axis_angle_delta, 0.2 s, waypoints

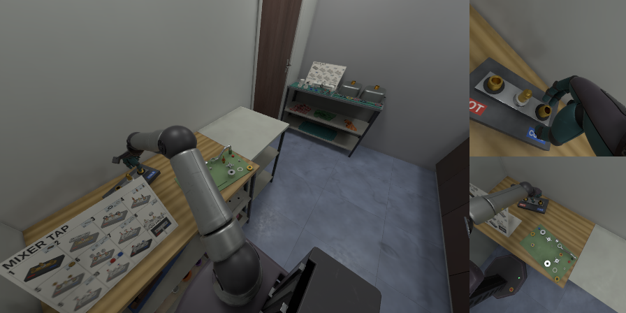R 770 -28 129, 2 0 -100, 97 24 2, 43, tips 15 18 124, 24 76 125, 6 75 125, -10 41 65, -22 39 59. Base. Camera -4 90 756, 46 -56 -68, -77 -64 0

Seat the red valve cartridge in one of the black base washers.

position: -3.8 -6.2 0.5; rotation: -0.08 0.08 0.99 1.5; gripper: 4.4; thumb: 0.0 -0.1 0.0; index: 0.0 0.0 0.0; middle: 0.0 0.0 0.0; ring: 0.0 0.0 -0.1; little: 0.0 0.0 0.0
base: 0.0 0.0 0.0
